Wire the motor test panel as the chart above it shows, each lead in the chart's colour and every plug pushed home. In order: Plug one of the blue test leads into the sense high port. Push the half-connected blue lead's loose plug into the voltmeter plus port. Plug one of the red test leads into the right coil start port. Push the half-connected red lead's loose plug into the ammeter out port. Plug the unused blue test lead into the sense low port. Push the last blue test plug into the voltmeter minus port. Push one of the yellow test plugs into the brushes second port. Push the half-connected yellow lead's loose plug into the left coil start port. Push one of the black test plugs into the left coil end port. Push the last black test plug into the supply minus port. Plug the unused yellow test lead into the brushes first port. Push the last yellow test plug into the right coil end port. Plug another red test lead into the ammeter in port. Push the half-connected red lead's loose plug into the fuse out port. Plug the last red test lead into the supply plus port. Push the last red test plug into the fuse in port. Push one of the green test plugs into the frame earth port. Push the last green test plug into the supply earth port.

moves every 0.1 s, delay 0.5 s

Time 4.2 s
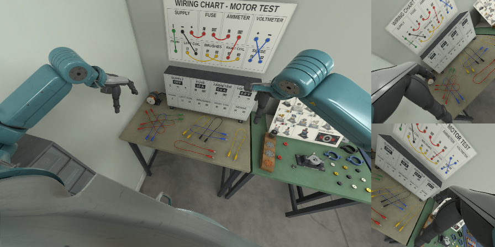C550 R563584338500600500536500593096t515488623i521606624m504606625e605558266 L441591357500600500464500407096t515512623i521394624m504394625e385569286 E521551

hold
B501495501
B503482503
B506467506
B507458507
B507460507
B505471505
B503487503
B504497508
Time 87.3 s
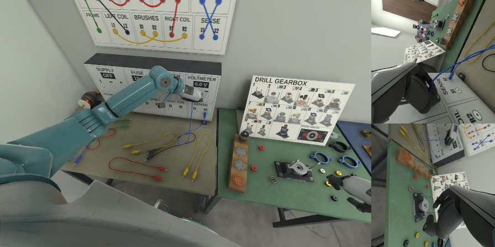C550 R618611277535592519453500588011t518528606i517566608m506543574e592599190 L509607376509583556401500515000t518461604i520450605m506457569e426579312 E521551

Lt503476483i505520483m500499498
L501496502t504475481i506521481
L501495504500501500500t504474481m500499499
L501495506500502500500i506522480m500499499
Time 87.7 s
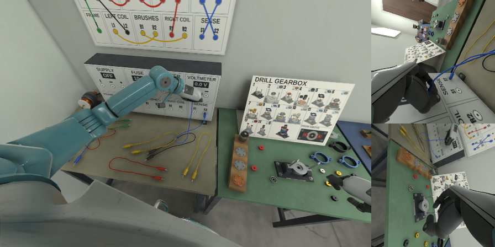C550 R618611277535592519453500588011t518528606i517566608m506543574e592599190 L509607376509583556401500515000t518460605i520451606m507457566e426579312 E521551

L502495508500503500500
L502495511500503500500t504474480
L502495513501502500500
L502495514501502500500
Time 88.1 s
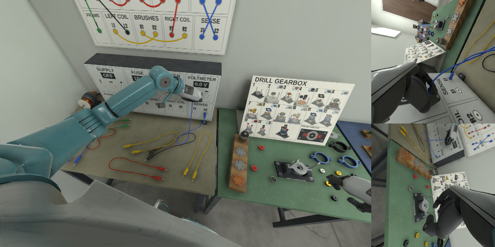C550 R618611277535592519453500588011t518528606i517566608m506543574e592599190 L509607376509583555401500516000t518460606i520451607m507456563e426579313 E521551

L502494517501502499500
L502494519501503499500
L501502503500500500500
hold
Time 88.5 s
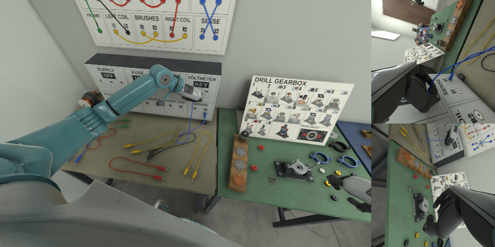C550 R618611277535592519453500588011t518528606i517566608m506543574e593600191 L510607377511583555402500520000t519460606i520451607m507455563e427578314 E521551

hold
hold
Li506522479
Lt500489493i502508494m500501502
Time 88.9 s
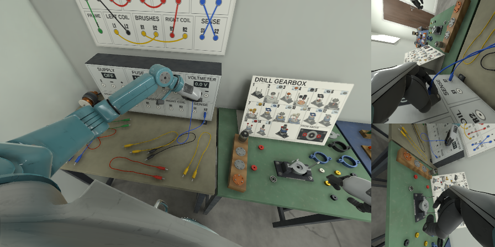C550 R618611277535592519453500588011t518528606i517566608m506543574e593600191 L510608377513582555403500523000t519460606i520451607m507455563e427578314 E521551

Lt504474480i506522479m500500501
L501498499t503478483i505519483m500500502
L500498497t501490494i502506493m500499504
L500498495t499505500i499490499m500503506
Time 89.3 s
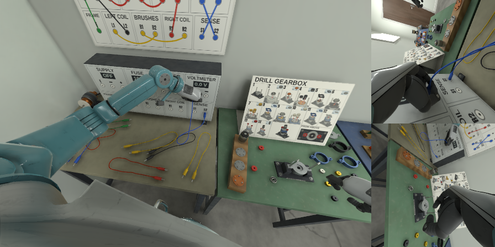C550 R618611277535592519453500588011t518528606i517566608m506543574e592599190 L510608377513583554403500522000t519459606i520451607m507455563e427578314 E521551

L500498494t499510500i498486500m500501505
L500498495
L499501497t499508501m500500502
L499501498t500503501i500498501m500500502
L499499499499498500500t500501500m500500504
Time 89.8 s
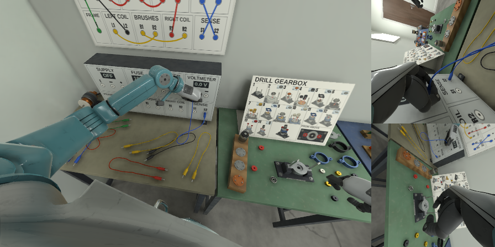C550 R618611277535592519453500588011t518528606i517566608m506543574e592599190 L509608376513583554403500523000t519460606i519448606m507456568e427578313 E521551

L500496499499496500500
L500494499500496501500
L501494499500496500500
L500496500500497500500
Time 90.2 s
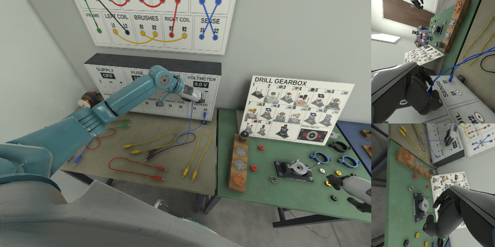C550 R618611277535592519453500588011t518528606i517566608m506543574e592599190 L509608375513583554403500523008t518470607i518437607m507457571e426578313 E521551

L500498500
hold
hold
Lt500497500i500504500
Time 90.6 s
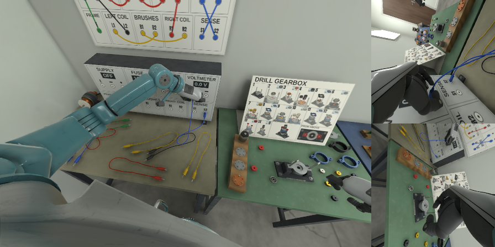C550 R618611277535592519453500588011t518528606i517566608m506543574e592599190 L509606374509583554401500517009t518470606i518437608m507457574e426578313 E521551

L500500501t500495500i500505500
Li501505500
L500500501t500497500i501505500
Li501505500
Lt499498500i500505500
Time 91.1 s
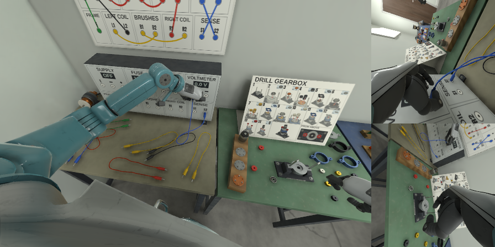C550 R618611277535592519453500588011t518528606i517566608m506543574e592599190 L509605374509583554401500516008t518470606i518438608m507457574e426578313 E521551

Lt500498500i500505500
Lt500501499i500501499
Lt501490494i502510493m500500498
Lt502480487i504518486m500500497
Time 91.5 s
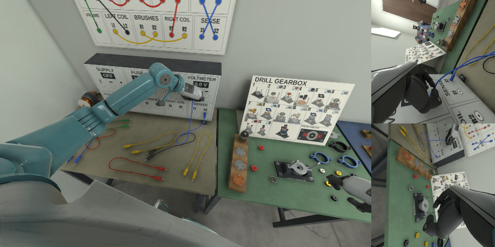C550 R618611277535592519453500588011t518528606i517566608m506543574e592599190 L509605375509583554401500516000t518465607i519444608m507457574e426578313 E521551

Lt503475482i504522481m500500497
L500502501t504478484i504520484m500500497
L501502502m500500497
L501501504500501500500t505477484m500500497
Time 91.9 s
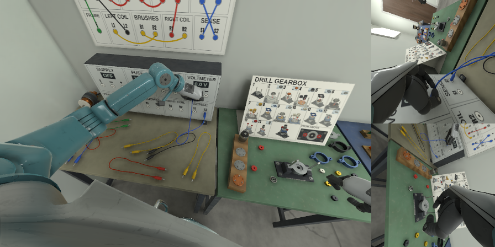C550 R618611277535592519453500588011t518528606i517566608m506543574e592599190 L509605375509583554401500516000t518465606i520447608m507457574e426578313 E521551

Lt505476483i505521483m500500497
Lt505476482i505521482m500500497
Lm500500497
L500500501t504478485i504518485m500500497
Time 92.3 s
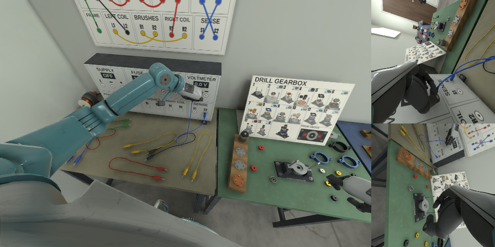C550 R618611277535592519453500588011t518528606i517566608m506543574e592599190 L509605375509583554401500516000t517460605i520451606m507456570e426578313 E521551

Lm500499498
L500501500t504479485
Lt504481486i504517486
hold
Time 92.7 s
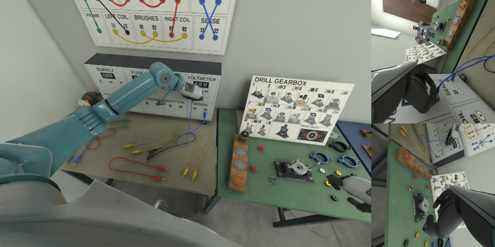C550 R618611277535592519453500588011t518528606i517566608m506543574e592600190 L510605376509583554401500517000t517460605i520451607m507456566e427577314 E521551

Lt504479485i504518485
Lt504481486i504517486m500500501
L500501498t503490493i502507493m500501503
L499501496t501503499i499493499m500502505
L499500495t501510502i498486501m499500506
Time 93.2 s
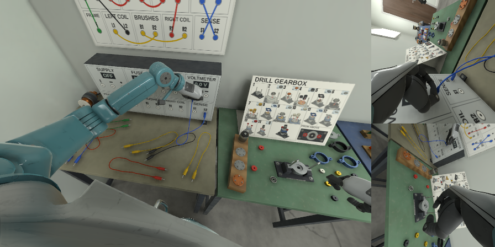C550 R618611277535592519453500588011t518528606i517566608m506543574e592599190 L510605376509583554401500517000t517459606i520450607m507456564e427577314 E521551

L499500496t500511503m499500504
L500500497t500508501m500500502
Lm500500502
L499501500t500501499m500500502
L499503502m500500502
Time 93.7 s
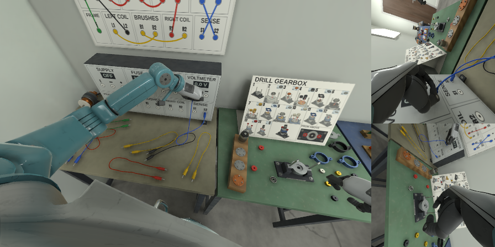C550 R618611277535592519453500588011t518528606i517566608m506543574e592599190 L509605374509583554401500517000t518462605i519444606m507457569e426578313 E521551

L500504503m500500502
L501504503500499500500
L500503502
L500502501
